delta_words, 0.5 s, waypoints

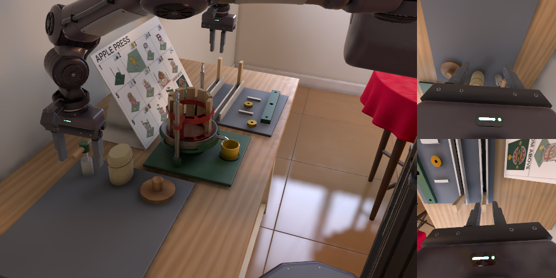R 55 495 1350, 0 100 -1, -96 0 28, 24. L -250 509 684, 0 100 0, -97 0 24, 74. Base. Camera 663, 3 55 84, 100 -5 0

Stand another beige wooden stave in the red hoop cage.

R right 14 down 24 away 24 cw 4 L left 1 down 1 near 1 ccw 1 B500500500
